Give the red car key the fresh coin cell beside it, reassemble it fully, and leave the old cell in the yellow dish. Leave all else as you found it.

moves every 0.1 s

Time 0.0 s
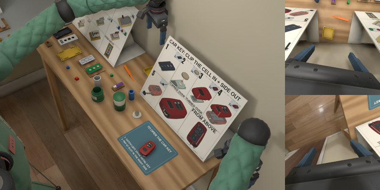C550 R576745374500600500457500590110e506741282 L516732530500600500458500591110e410729573

R498498500 L498499500
R499496500 L499496500
R499490501e503494506 L499490500e505494497
R499482501e503485506 L499482500e504485497
R498474500e503479506 L498475501e504480497
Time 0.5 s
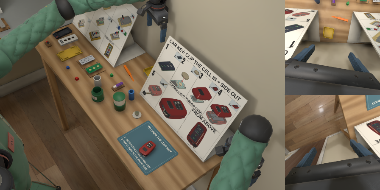C550 R576740374500600500457500590110e506738282 L517728530500600500458500591110e410726573

R498469500e504478507 L497471501e505478497
R498471501e504478508 L498472500e506478496
R499474501e504479507 L499475500e505479497
R499477500e503480506 L499477500e505481497
R499476500e503480506 L499476501e505480497
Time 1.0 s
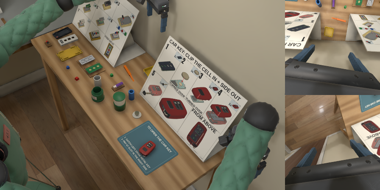C550 R576727374500600500457500590110e507726283 L516714530500600500458500591110e410714573

R498476501e503479506 L498476500e505479497
R498479501e503480505 L498480500e504481498
R498485500e502485504 L498486501e504486498
L499493501
hold
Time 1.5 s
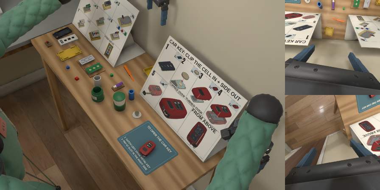C550 R576720374500600500457500590110e506716282 L516708530500600500458500591110e410704573

hold
hold
hold
B498500500
B488500500
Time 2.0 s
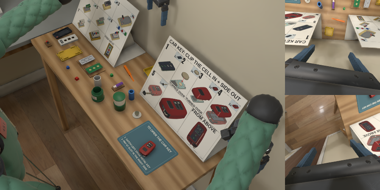C550 R576720374500600500457500590110e506716282 L516708530500600500458500591110e409705573

B473500500
B459500500
B448500500
R495494500 B445499502
B448499501
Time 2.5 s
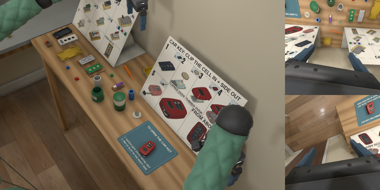C550 R553718364501600500457500590110e487716272 L493706519501600500457500590110e389704565

B461500499
B475500499
hold
hold
hold
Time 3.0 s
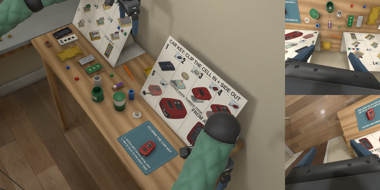C550 R548721361499600500457500590110e477717269 L488709516499600500458500591110e381705559

hold
hold
hold
hold
hold
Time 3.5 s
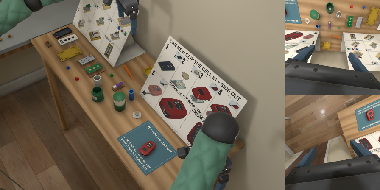C550 R547720360500600500457500590110e477716268 L487707516500600500458500591110e380705559

hold
hold
R487508515500498500460e502492504 L496503502500490500460e498493500
R477519530500495500460e501484502 L496510503501480500460e491480504
R469528542500493500460e504483508 L495516506501472500460e486472506
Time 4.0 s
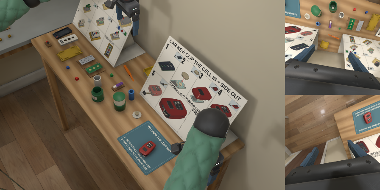C550 R541726368500600500453500588085e477713267 L487711517499600501442499581097e378700561

R466531547500493500463e508496515 L495520507501467499460e487472505
R464535550500492500500e512510523 L496526507501464499460e489481504
R466535549501492500500e513517527 L497532506501464500460e496500502
R464536551501492500500e514518530 L498540506501463500478e499514502
R465534550500492500500e514518533 L498545507501464499500e500521502
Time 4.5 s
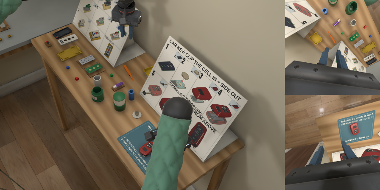C550 R526743391500600500443500582058e481715276 L486726519498600503407498535025e371694564

R464533550500492500500e515519536 L498550508502464499500e500524503
R464534549500492500500e514520537 L499553507502464499500e502526502
R465536548501492500500e513521539 L500556506502466499500e505527501
R468537545501492500500 L500554505501470499500e504526499
R477537531500493500500 L500546503501477499500
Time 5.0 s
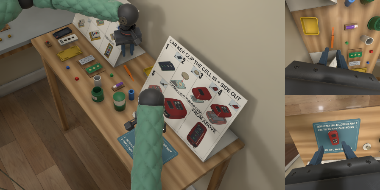C550 R507764418500600500430500572058e487724293 L486757523497600504405499470025e369705566

R486534517500495500500 L499541502501484499500
R495520505 L499534500501491499500
R497506501501499500500 L498531499500494499500
R499498500 L499519499
L499506500500499500500
